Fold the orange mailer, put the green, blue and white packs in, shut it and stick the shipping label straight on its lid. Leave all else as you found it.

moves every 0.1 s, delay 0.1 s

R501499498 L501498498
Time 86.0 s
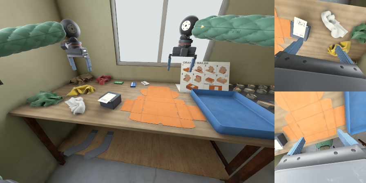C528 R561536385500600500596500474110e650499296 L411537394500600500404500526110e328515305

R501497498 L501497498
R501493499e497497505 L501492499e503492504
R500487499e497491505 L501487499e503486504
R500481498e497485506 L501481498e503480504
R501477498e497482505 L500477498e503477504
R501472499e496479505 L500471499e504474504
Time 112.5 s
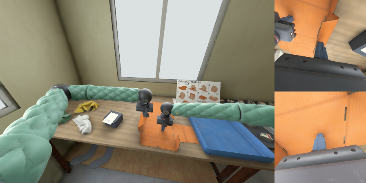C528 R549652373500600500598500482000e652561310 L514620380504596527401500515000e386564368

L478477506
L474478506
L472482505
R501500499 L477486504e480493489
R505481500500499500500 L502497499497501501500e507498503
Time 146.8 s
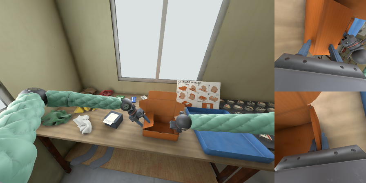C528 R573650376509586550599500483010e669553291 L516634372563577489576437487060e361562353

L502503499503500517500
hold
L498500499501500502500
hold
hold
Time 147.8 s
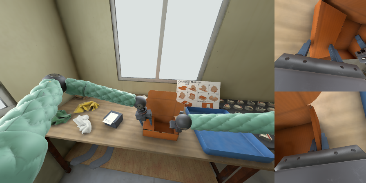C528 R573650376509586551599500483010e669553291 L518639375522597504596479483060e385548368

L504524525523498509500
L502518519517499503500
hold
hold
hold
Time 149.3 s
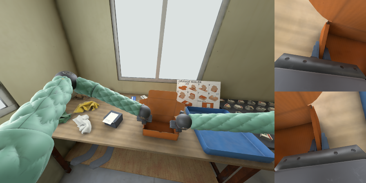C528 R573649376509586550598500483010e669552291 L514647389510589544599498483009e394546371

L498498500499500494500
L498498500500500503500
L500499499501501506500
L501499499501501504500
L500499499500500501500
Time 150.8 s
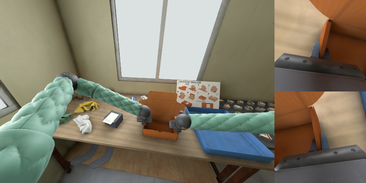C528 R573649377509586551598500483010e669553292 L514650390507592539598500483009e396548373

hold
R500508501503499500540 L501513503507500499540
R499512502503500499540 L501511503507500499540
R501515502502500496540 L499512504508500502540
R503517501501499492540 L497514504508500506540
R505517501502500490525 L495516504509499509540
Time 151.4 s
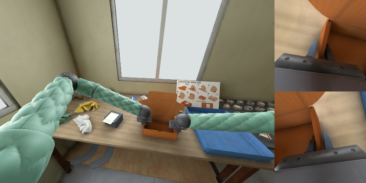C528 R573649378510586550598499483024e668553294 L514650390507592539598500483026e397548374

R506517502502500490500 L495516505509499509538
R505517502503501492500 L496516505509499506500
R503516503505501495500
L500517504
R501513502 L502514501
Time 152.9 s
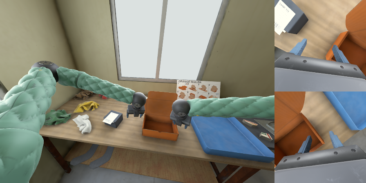C528 R574622359529593524577492437060e667538292 L489622381484593533598510519087e378532362

R535488475495535512500 L469503555494474496500e486512494
R534490473496535513500 L474502559494475495500e496509499
R529492469498535513500 L476503561495475495500e502510503
R524494464500536513500 L475503563496474494500e505512505
R518497461502535513500 L475504561497475493500e506514506
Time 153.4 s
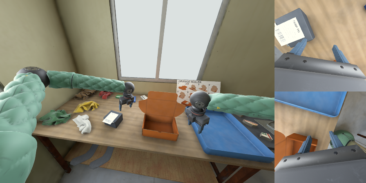C528 R589615346516599501527496404060e680542270 L472624410482598513580507560087e368537357

R513498461503533512500 L475503562498475493500e510512508
R507500474502521507500 L475504562498475493500e512513509
R502500489500508503500 L476503563499474492500e518514513
L475505564499474492500e519516513
L475505563500476493500e523516515
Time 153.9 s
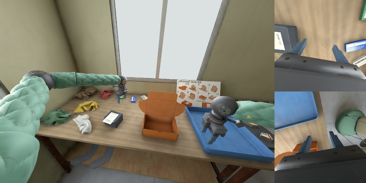C528 R595615332500600501483500401060e688546248 L459626442492600501546503589087e370542360

L475503563501483495500e529514517
L475502563502490497500e537515521
L475502564e547516524
Re499499505 L478502558501499500500
L486501538
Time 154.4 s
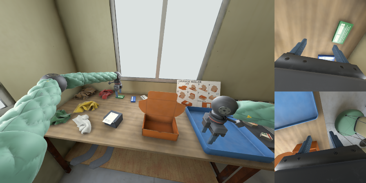C528 R595614331500600500483500401060e689546247 L445628475500600499520501598087e383548366

hold
hold
L500497498
hold
hold
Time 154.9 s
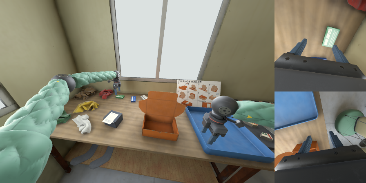C528 R595615331500600500483500401060e689546247 L441629484500600500520500598087e390550369

R501500500 L501500500
R502500500 L501500500
hold
hold
L499498499
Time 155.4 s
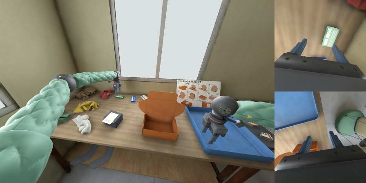C528 R595615331500600500483500401060e689546247 L442629485500600500520500598087e391550370

hold
B502500500
B507501500
B514501500
B520502500
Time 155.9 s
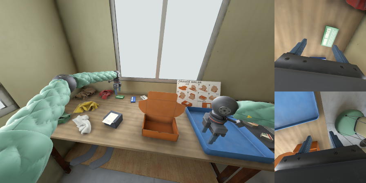C528 R595615332500600500483500401060e689546247 L442628486500600500520500598087e391550370

B522502500
B521502500
B516502500
R499497496 B510501500
hold
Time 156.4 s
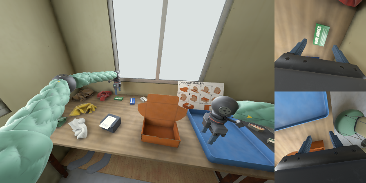C528 R595615331499600500483499401060e688546245 L442630484500600500520500598087e391550368

hold
hold
hold
hold
hold
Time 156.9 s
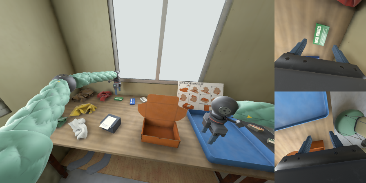C528 R595615332500600500483500401060e689546247 L442629485500600500520500598087e391550370

hold
hold
L499511497500500500492
R500499499 L499525498
L499534498
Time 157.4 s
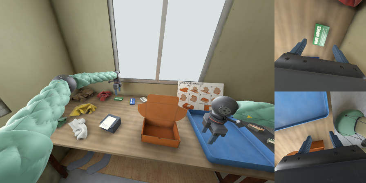C528 R595615332500600500483500401060e689546247 L442630485500600500520500598087e391551370

L499530499501501500500
L499527497e513519505
L499521498e515516505
L500519498e518516507
L500518498e518517507
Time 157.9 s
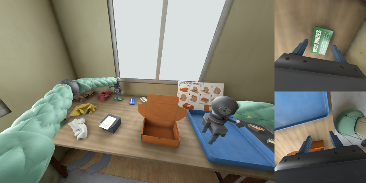C528 R595615331500600500483500401060e689546247 L441646485500600500521500598079e392558370

L500511499e516514506
Le514509505
hold
hold
hold
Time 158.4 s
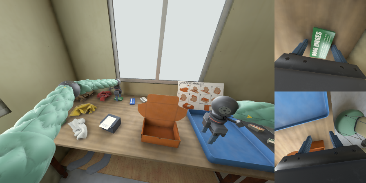C528 R595615331500600500483500401060e689546247 L441651485500600500521500598079e393561371

hold
hold
L499497498
hold
hold
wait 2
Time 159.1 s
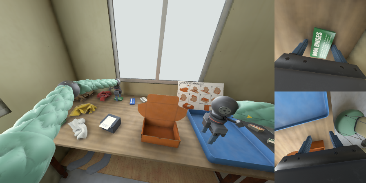C528 R595615332500600500483500401060e689546247 L441651484500600500521500598079e393560371

L500498499500500500477
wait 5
L499499499500500500496
hold
L500483498
L500457498
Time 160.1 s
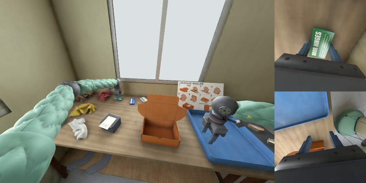C528 R595615332500600500483500401060e689546247 L441651485500600500521500598058e393561371

L502435493e497474499
L505431482e490468495
L511446466
L518465450
L523484438499499500500e472491485
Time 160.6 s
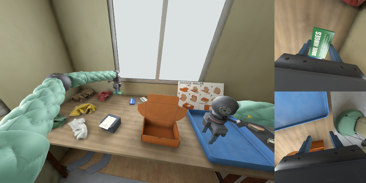C528 R595615331500600500483500401060e689546247 L443625478500600501521499598058e384546366

L525495433e475493486
L525498434e480495488
L525500431e481498488
L525499431e485498490
L525499432e487499491
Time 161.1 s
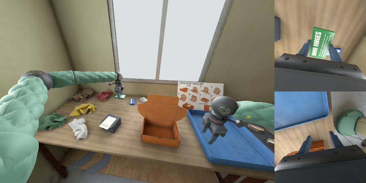C528 R595615332500600500483500401060e689546247 L455621449500600501520499598058e367541357

L526499431499499499500e490500493
L526499433e493500495
L525499433e498499498
L526499432
L526499431
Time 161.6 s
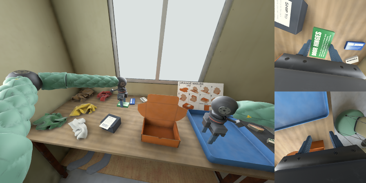C528 R595615332500600500483500401060e689546248 L469621412500600501519499598058e360539352

L525499433e505499504
L526499433499499500500e511498508
L529498435e517496512
L537499441e530495520
L549498451
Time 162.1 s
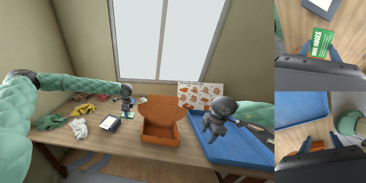C528 R596615332500600500483500401060e689546248 L480621382500600501518499598058e361538353

L560497464
L566496478e568496536
L569496487e574494533
L570497490e576496529
L565508491e572507525
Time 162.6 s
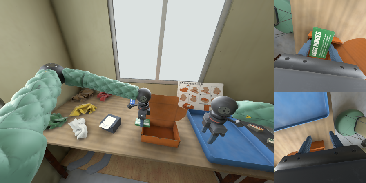C528 R595615332500600500483500401060e688546248 L511619363500600500518500598058e389534368

L555525494e562519521
L537546499e547531516
L518561503e530539511
L503557504e515534506
L498538502e508525503
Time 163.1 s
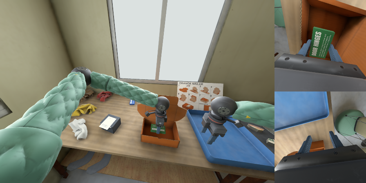C528 R595616332499600500483500401060e687546248 L535637361500600500518500598058e416543377

L498521499
L498515499
L498512499
hold
hold
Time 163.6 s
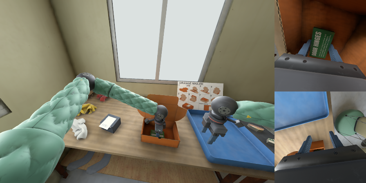C528 R595615332499600500483500401060e688546248 L536649361500600500518500598058e418551378

hold
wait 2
L499499500
hold
L498499500
hold
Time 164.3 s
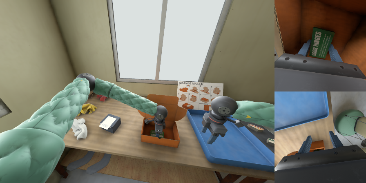C528 R595615332499600500483500401060e688546248 L535650362500600500518500598058e418551378

hold
hold
L499498499500500500529
hold
L499497499
L499492499
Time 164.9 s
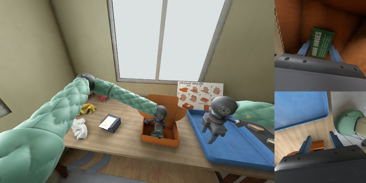C528 R595615332499600500483500401060e688546248 L535650362500600500518500598071e418551378

L499470499
L497447498e494472497
L489436498e484465494
L477440499500502500500e472470491
L457457503500509500500e455482486
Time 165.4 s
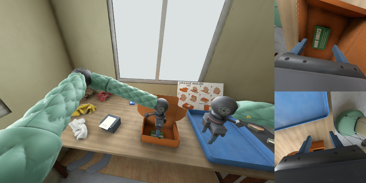C528 R595615332499600500483500401060e688546248 L534633361500600500519500598087e414541376

L442476506500517500500e442493482
L432492507500522500500e435501477
L432497507500522500500
L432500507500522501500
L434500509500522501500e439509468
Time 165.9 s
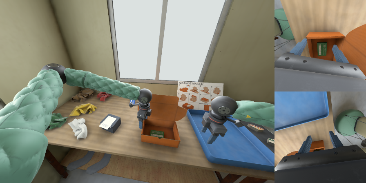C528 R595615332500600500483500401060e688546248 L510621364501600500541499591087e384535366

L440501519500522501500e448507469
L447501531500522501500e458509473
L466502548500522500500e481506487
L484504560500522500500
L498504566500522501500
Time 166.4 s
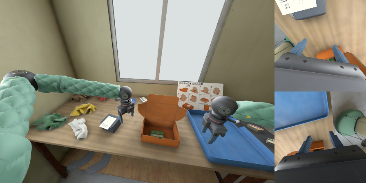C528 R596615332500600500483500401060e689546248 L480622374500600500573500568087e358539351

L504503567501522501500e526503519
L507502567501522500500e530502521
L506502565501522500500e531503521
L506502566501522500500e533508522
L506502567501522500500e537508523
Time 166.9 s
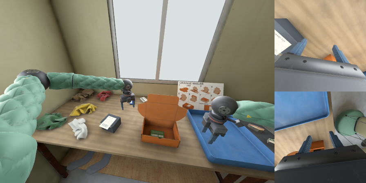C528 R595615332500600500483500401060e688546248 L479624411500600499595500532087e368540357

L506503566501522500500e540509523
L507503567501521500500e543511523
L507503567501514500500e546514523
L507503567e551513523
L507502567e557513523
